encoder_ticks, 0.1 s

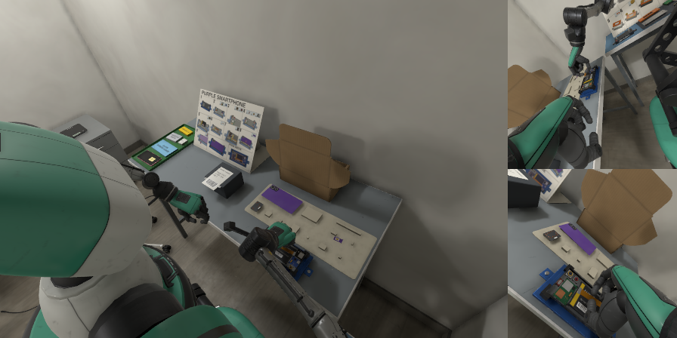R joints 51 39 -77 128 17 -84 72, 390 -27 53, 3 1 -100, 98 18 3, 1, tips 17 34 106, 18 57 108, 6 43 69, -10 41 62, -21 40 56. L joints 28 110 -63 141 128 -15 -70, 272 233 72, 6 -12 -99, -48 87 -14, 8, tips 17 -31 106, 18 -63 107, 6 -44 74, -10 -40 66, -21 -39 60. Torso joints 270. Base. Camera 124 -321 760, 45 58 -67, 70 -70 -14
2633,2495,1170,3502,2239,1090,2865,1,17,34,106,18,57,108,6,43,69,-10,41,62,-21,40,56,2370,3298,1327,3647,3505,1877,1248,8,17,-31,106,18,-63,107,6,-44,74,-10,-40,66,-21,-39,60,270,0,0,2048

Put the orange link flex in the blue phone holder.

2611,2490,1152,3491,2207,1102,2876,0,17,35,106,19,56,107,6,43,69,-10,41,62,-21,40,56,2369,3297,1327,3647,3505,1878,1249,8,17,-30,106,17,-64,108,6,-44,74,-10,-40,66,-21,-39,59,270,0,0,2048
